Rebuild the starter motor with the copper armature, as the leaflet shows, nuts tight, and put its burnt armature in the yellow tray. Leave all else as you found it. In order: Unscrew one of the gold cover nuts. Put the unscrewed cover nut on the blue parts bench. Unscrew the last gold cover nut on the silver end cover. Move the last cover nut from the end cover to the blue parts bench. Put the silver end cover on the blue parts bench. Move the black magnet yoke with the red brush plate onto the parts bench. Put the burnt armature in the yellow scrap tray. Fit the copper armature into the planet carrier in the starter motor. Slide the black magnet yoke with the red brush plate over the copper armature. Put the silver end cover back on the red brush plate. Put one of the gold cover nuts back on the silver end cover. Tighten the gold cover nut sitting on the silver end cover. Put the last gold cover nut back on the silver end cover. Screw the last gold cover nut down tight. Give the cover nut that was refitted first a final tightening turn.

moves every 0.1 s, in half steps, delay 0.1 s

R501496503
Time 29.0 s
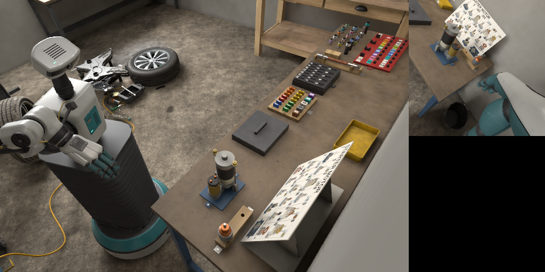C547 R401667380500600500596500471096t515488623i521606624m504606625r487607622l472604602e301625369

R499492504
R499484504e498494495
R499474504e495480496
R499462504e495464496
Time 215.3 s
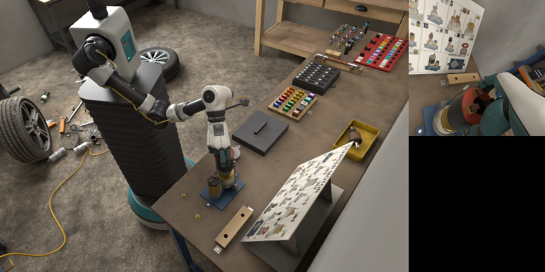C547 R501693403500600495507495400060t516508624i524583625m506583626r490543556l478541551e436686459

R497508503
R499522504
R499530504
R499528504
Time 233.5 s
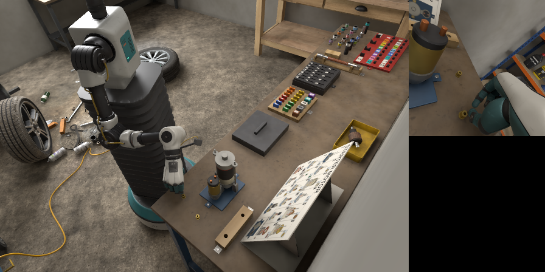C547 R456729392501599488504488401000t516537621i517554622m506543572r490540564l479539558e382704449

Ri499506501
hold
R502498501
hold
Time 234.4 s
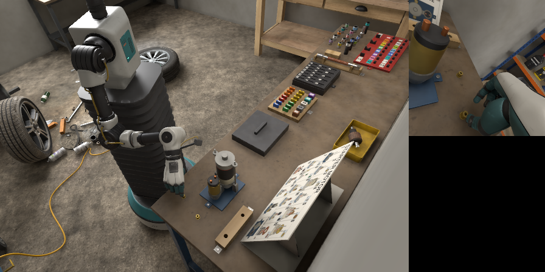C547 R457730391501599488507488401012t515528624i515565625m506544574r490540566l478539559e381704449

R499538502500494500500t501510498i502491498m500500498r500500498l500501498
R501522503t499495501i499504501m500500501r500500501l500500501
Ri499505502l500500501
Rt500493502i499506502
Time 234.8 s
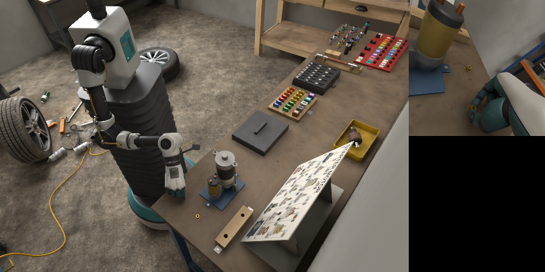C547 R456738392502599488514488402002t515535623i516560624m506544573r490540564l479539558e377704450

Rt500497501i499503501m500500501
Rt500505500i500494500
Rt500506500
Rt500506500i501492500
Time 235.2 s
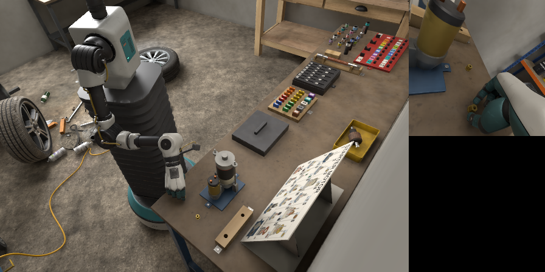C547 R456738392502599488514488402006t515532625i515562626m506544574r490540566l479539560e377704450

Ri501495500
Rt500505498i501493497m500500499
Rt501510496i502488495m500500497r500500497l500500497
R502498501t502515494i503485494l501500497
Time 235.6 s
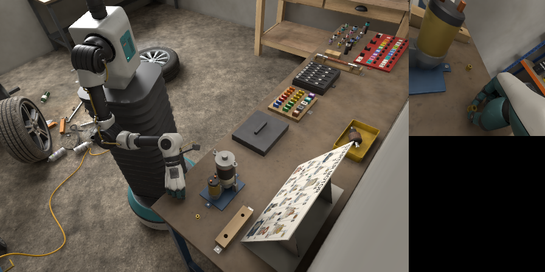C547 R456738392502599488514488402002t515534625i516558626m506544574r490540566l479539560e377704450

Ri502487495m500500497r500500497
Rt502515495m500500497r500500497l501501498
Rm500500497l501500498
Rm500500497r500500497l500500498
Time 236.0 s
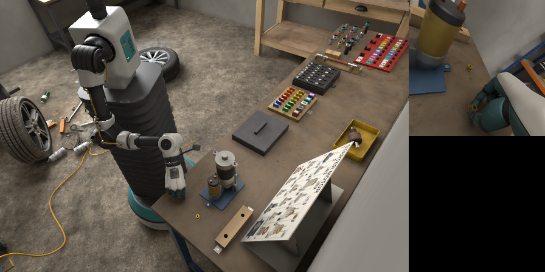C547 R456738392502599488514488402001t515535624i516557625m506544570r490540562l479540556e377704450

R501494503m500500497r500500497l500500498
R501484503
R503470503m500500497r500501498l500501498
R512444502
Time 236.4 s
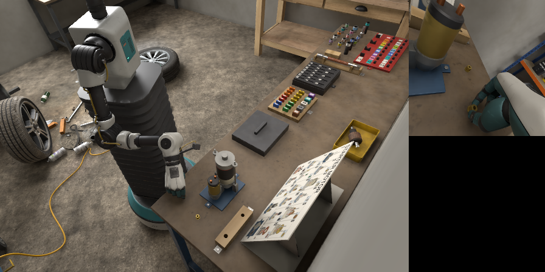C547 R456737392501599488514488402001t515535624i516557625m507544567r490540559l479540553e377704450

R523418502m500500497r500501498l500501498
R535404504
R544398507
R549398506m500501499r499501499l500501499
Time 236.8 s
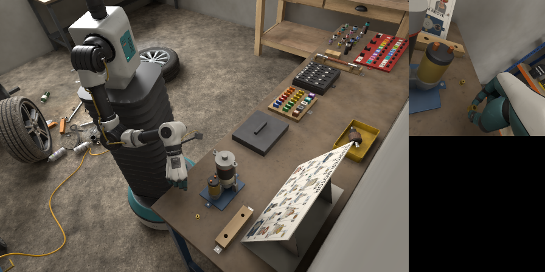C547 R462720392502599488514488402001t515535624i516557625m507544564r491541557l478541551e384704447

R549398506500494500500
R547402506500476500500
R545412505500458500500
R539428505500444500500
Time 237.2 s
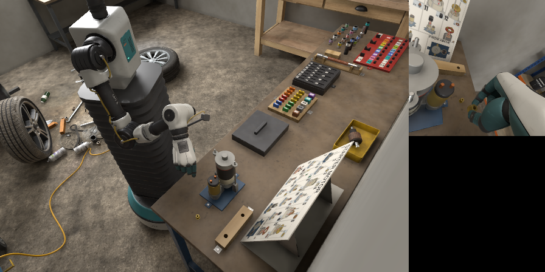C547 R472699393503599489525488404001t515535624i516557625m507545563r490542556l478542551e401700445

R532442505498436499500
R528454503498434499500
R527462503501434498500
R528468505503434499500
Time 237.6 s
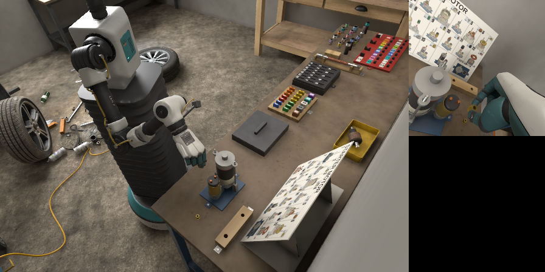C547 R480688393507599490565488425001t515535624i516557625m507545563r490542556l478542551e401695432

R528472505503434499500
R530476506501436498500
R532480505501436498500
R534484505501434498500
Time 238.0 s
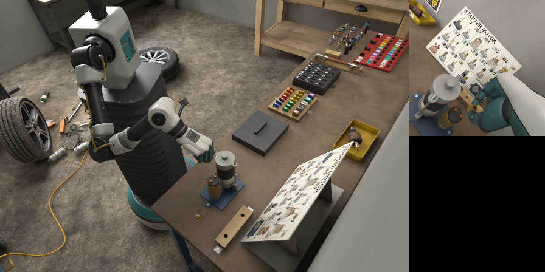C547 R487683394511599495594488469001t515535624i516557625m507545563r490542556l478542551e391680411

R537488504503434499500
R537492504502436501500
R537496502502436501500
R537498502501436498500
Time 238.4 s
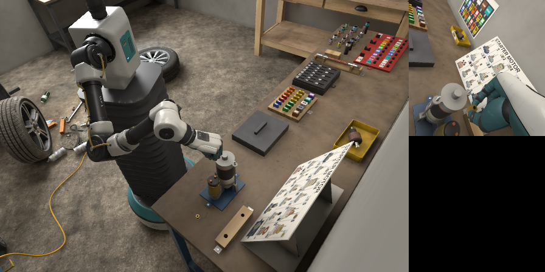C547 R493681394511599501599489510001t515535624i516557625m507545563r490542556l478542551e395675407

R537496502501434498500
R537496504500434500500
R537496504498436499500
R537496504498438499500
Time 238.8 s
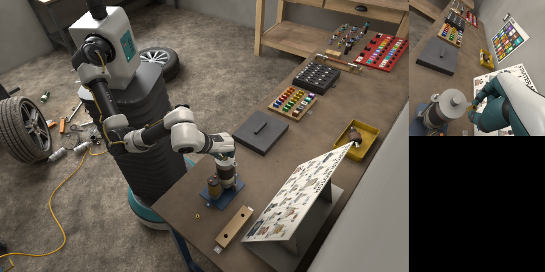C547 R501681394510599507583488555001t515535624i516557625m507545563r490542556l478542551e412671410

R532498505498442499500
R528502505500450500500
R520510505500460500500
R516514503498466499500
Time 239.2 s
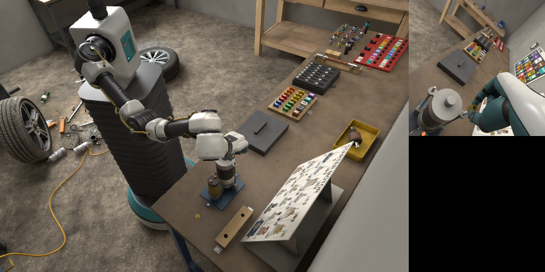C547 R508682395507599511555487583001t515535624i516557625m507545563r490542556l478542551e433659416

R507510505498478499500
R502502505
hold
hold
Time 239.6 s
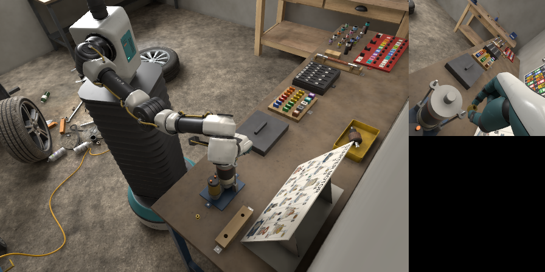C547 R510684395505599511544488589001t515535624i516557625m507545563r490542556l478542551e441649419

hold
hold
R496496505
R494496506
hold
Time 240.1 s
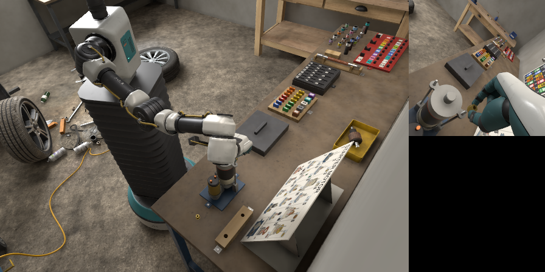C547 R510684395505599511544488589001t515535624i516557625m507545563r490542556l478542551e441649419

hold
hold
R497508503
R497518503
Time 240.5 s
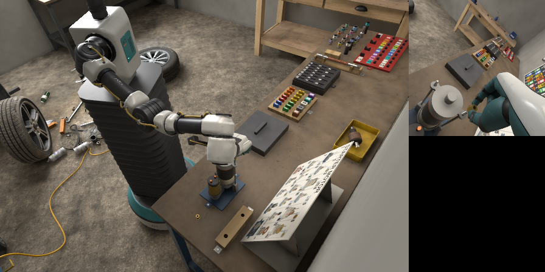C547 R510684395505599511544488589001t515535624i516557625m507545563r490542556l478542551e441650419

R496520505
R496514505t503515495r500501500
R496506505
hold
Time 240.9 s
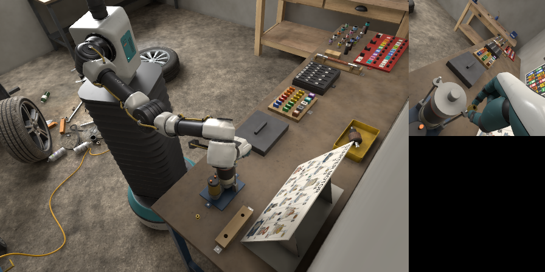C547 R510689395505599511544488589001t515535624i516557625m507545563r490542556l478542551e440652419

hold
hold
hold
R497506503
R497514503
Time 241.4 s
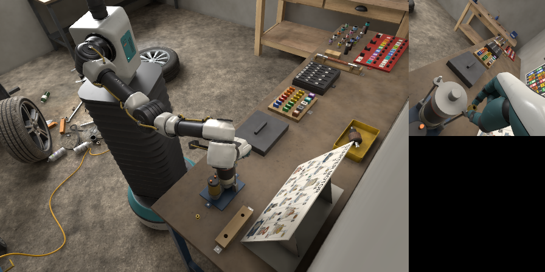C547 R510689395505599511544488589001t516535624i516557625m507545563r490543556l478542551e440652419

R497512503
hold
hold
R497498503500518500500
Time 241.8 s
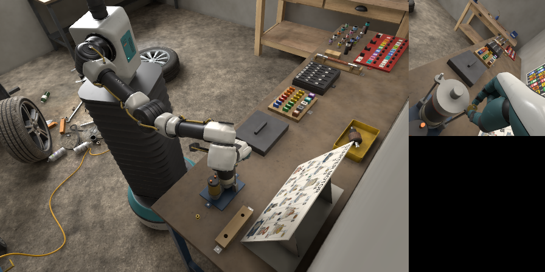C547 R510692395506599511544488589001t516535624i516558625m507545563r490543556l478542551e441652419

R497498503500538500500
R494498504500552500500
R494498504500562500500
R496498505500570500500
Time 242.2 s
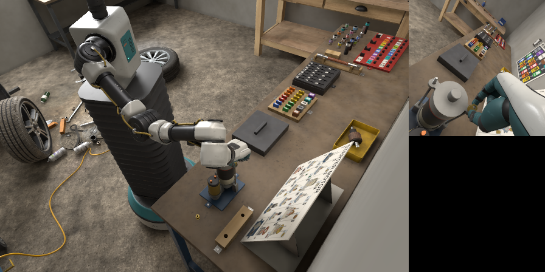C547 R510692395508599509567488573001t515535624i516558625m507545563r490543556l478542551e428667417

R496498505500580500500
R496498505501592498500
R497498508501600498500
R497498508501600498500
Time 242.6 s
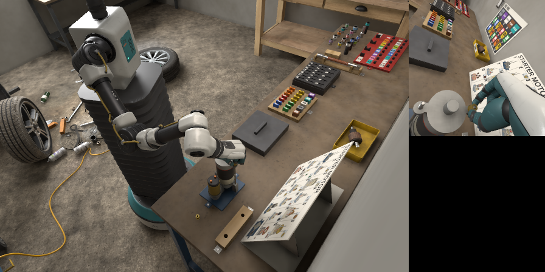C547 R509692395511599503595488530001t515536624i516558626m507545563r490543556l478542551e417678419

R500498506500596500500t503513496
R500498506500598500500
R498498506500598500500
R498498506503602499500
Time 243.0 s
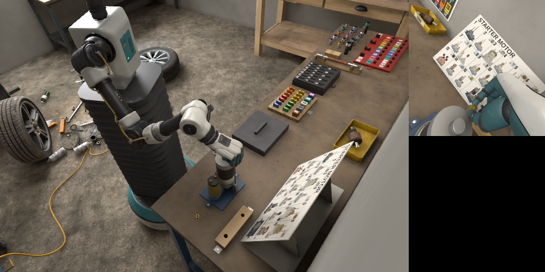C547 R509692395511599496591488461001t515536624i516558626m507545563r490543556l478542551e420688434

R498498506504608495500
R498498506504610489500
R496498505503610484500
R496498505503608480500
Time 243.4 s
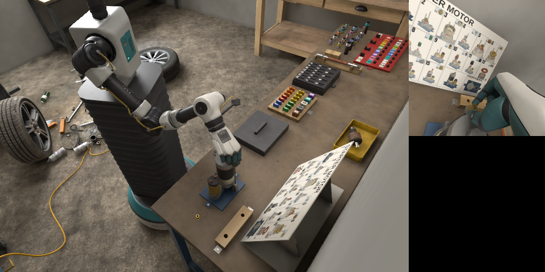C547 R509692396511599491538488408001t515536624i516558626m507545563r490543556l478542551e432688452

R495498507498606474500
R495500509491604471500
R497500509485600469500
R499500510478592471500
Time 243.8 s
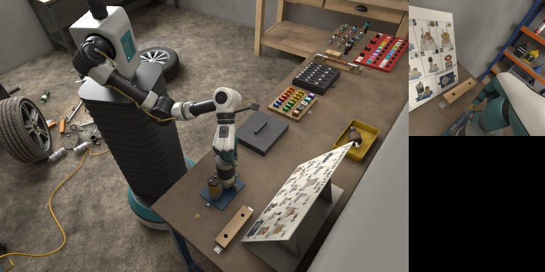C547 R509692396518596479461488409001t516536624i516558625m507545563r490543556l478542551e442680458

R501500511471588473500
R499500508475566481500
R498498506489532490500
hold
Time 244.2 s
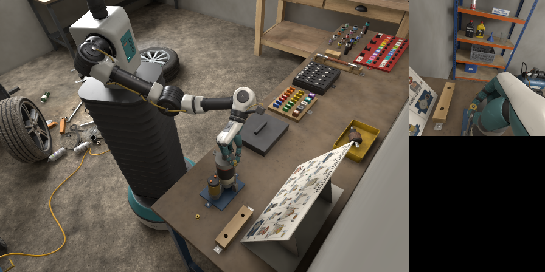C547 R509692397514587452414487450001t516536624i516558625m507545563r490543556l478542551e451669460

hold
R496496501505486504500t501510497i502489497
R496496499512468508500t500504499i500496499
R497494497519442517500t500499500i500501500
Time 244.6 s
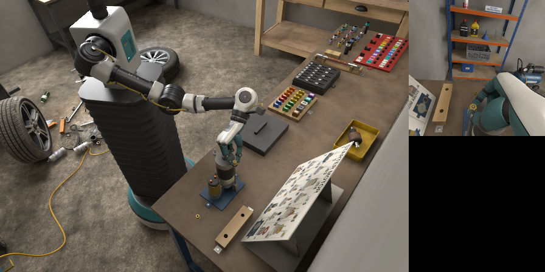C547 R509692397515587453414488451001t516535624i516558625m507545563r490543556l478542551e451669460

R498494495524422523500t500497500i500503500
R498494493520408528500t499496500i499504500
R499494496515402531500
R501494498508398532500i500502500
